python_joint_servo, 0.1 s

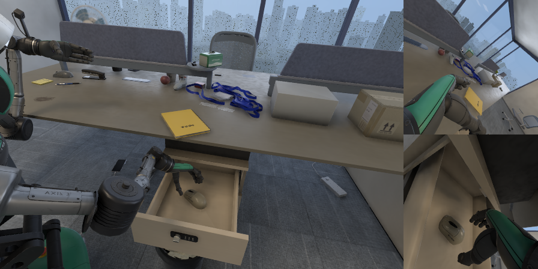R joints 82 15 -91 70 13 -72 55, 671 -77 528, 14 -50 -85, 98 20 4, 78, tips 15 0 124, 21 93 126, 4 94 125, -12 94 122, -28 96 107. L joints 23 32 65 138 95 -89 78, 410 339 1009, 44 -89 -12, -88 -45 13, 96, tips 15 12 123, 21 -106 124, 4 -106 125, -13 -107 122, -28 -104 102. Torso joints 74. Camera 339 -593 1179, 50 68 -53, 82 -56 6
right.servo_j([1.425, 0.255, -1.595, 1.220, 0.223, -1.256, 0.961])
right.gripper.move(0.078)
right.move_thumb(0.015, 0.000, 0.124)
right.move_index(0.021, 0.093, 0.126)
right.move_middle(0.004, 0.094, 0.125)
right.move_ring(-0.012, 0.094, 0.122)
right.move_little(-0.028, 0.096, 0.107)
left.servo_j([0.396, 0.550, 1.142, 2.411, 1.666, -1.557, 1.365])
left.gripper.move(0.096)
left.move_thumb(0.015, 0.012, 0.123)
left.move_index(0.021, -0.106, 0.124)
left.move_middle(0.004, -0.106, 0.125)
left.move_ring(-0.013, -0.107, 0.122)
left.move_little(-0.028, -0.104, 0.102)
torso.move(0.074)

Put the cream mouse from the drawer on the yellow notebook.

right.servo_j([1.424, 0.253, -1.593, 1.215, 0.222, -1.251, 0.962])
right.gripper.move(0.079)
right.move_ring(-0.013, 0.095, 0.122)
right.move_little(-0.028, 0.095, 0.106)
